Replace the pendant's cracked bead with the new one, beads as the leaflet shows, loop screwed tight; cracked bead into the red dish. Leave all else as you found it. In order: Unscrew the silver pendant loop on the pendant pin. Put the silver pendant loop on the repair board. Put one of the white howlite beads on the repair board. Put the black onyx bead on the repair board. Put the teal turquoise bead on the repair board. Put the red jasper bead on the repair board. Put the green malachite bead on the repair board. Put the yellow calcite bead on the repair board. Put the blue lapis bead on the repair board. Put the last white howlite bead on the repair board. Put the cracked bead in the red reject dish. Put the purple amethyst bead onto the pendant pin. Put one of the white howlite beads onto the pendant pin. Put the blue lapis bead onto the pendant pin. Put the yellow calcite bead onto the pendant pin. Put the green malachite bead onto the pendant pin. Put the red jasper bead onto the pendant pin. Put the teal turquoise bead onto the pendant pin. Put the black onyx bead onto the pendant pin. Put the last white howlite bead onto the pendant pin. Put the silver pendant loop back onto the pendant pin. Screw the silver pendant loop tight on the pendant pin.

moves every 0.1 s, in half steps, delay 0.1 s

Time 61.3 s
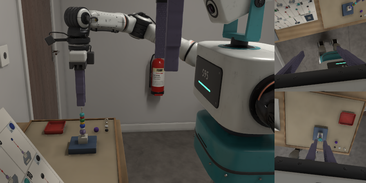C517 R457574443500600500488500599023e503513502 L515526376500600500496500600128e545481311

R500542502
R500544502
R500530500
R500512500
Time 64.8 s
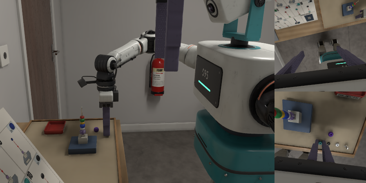C517 R474612467500600500488500599025e516531528 L514526376500600500496500600128e545480311

hold
hold
R500500500
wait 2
R500480500
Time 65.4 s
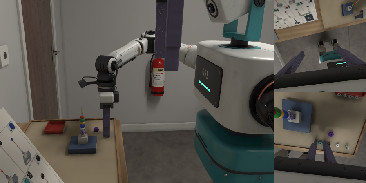C517 R474612467500600500488500599023e516531527 L515526376500600500496500600128e545480311

R500456500
R498426498
R495402495e504458493
R489394485e498450483
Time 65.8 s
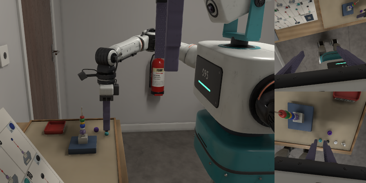C517 R474600466499600500488500599023e518525527 L515526376500600500496500600128e545480311

R483396476
R472406461
R459422445
R447448428
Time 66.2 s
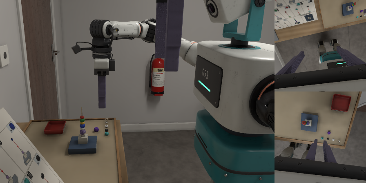C517 R469578459500600500488500599023e512516518 L515526376500600500496500600128e545480311

R442474421
R453496436
R467506457e476494453
R482506479
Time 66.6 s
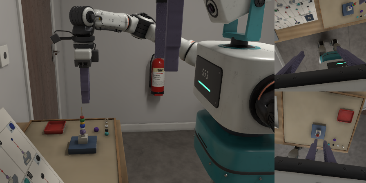C517 R458572444501600500488500599023e503513502 L514526376500600500496500600128e545480311

hold
hold
hold
R500520500
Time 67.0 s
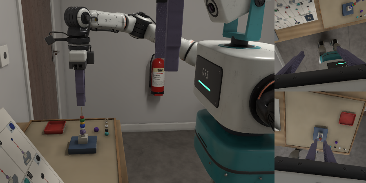C517 R457573443500600500488500599023e503513502 L515526376500600500496500600128e545480311

R500538500
R500550500
R500552500
R500536500
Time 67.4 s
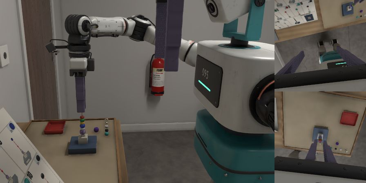C517 R457582443500600500488500599023e502517503 L515526376500600500496500600128e545480311

R500516500
hold
hold
R500500500500500500488
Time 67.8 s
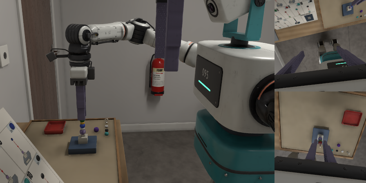C517 R457585443500600500488500599023e501518503 L515526376500600500496500600128e545480311

hold
hold
hold
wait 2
R500496500
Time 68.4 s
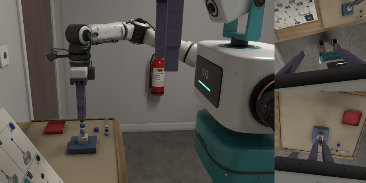C517 R457585443500600500488500599014e501518503 L515526376500600500496500600128e545480311

R500484500
R500468500
R500450500
R500438500
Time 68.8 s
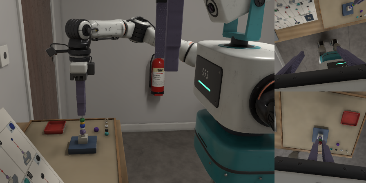C517 R457578443500600500488500599014e502516503 L515526376500600500496500600128e545480311

R502448500e508472492
R509468506
R529490525
R552512543
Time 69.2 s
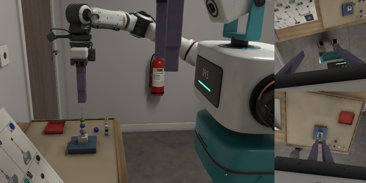C517 R460571445500600500488500599014e505512505 L514526376500600500496500600128e545480311

R561544549
R559570546
R546590539
R533598528e516538537
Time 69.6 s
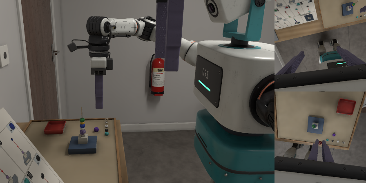C517 R472585455499600500488500599014e512519519 L515526376500600500496500600128e545480311

R521604517e506536520
R512604509e497540512
R505590503e493536505
R502568500500500500510e492528500
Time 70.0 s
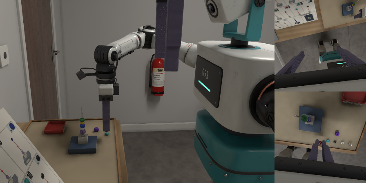C517 R475607458500600500488500599014e512527522 L514526376500600500496500600128e545480311

R500538500500500500509e496512499
R500514500e500502500
R500504500e500502500
hold
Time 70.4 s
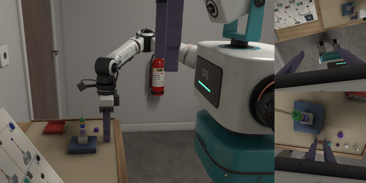C517 R475612458500600500488500599023e511529522 L515526376500600500496500600128e545481311

hold
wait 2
R500480500
R500458500
R498430500
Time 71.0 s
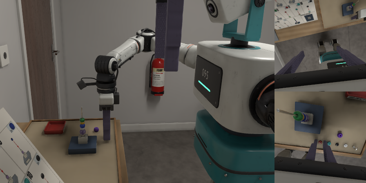C517 R475608458500600500488500599023e512527522 L514526376500600500496500600128e545481311

R497408497500500500504
R493400494
R486400489e500454482
R474404480
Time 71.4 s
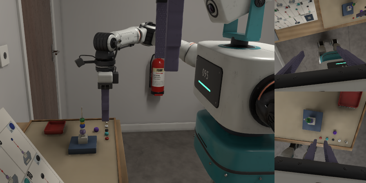C517 R474589457500600500489500599027e513522522 L515526376500600500496500600128e545481311

R462414467
R445442455
R432468446
R443492454
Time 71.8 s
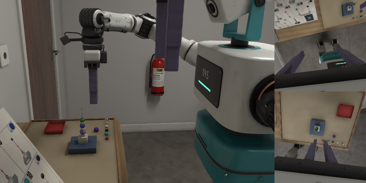C517 R462572447501600500488500599027e506513507 L515526376500600500496500600128e545480311

R462506469
R481508485
hold
hold
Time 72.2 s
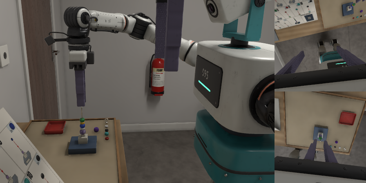C517 R457573443500600500488500599027e502513502 L515526376500600500496500600128e545480311

hold
R498524502
R500548502e497514505
R500564500e496518507
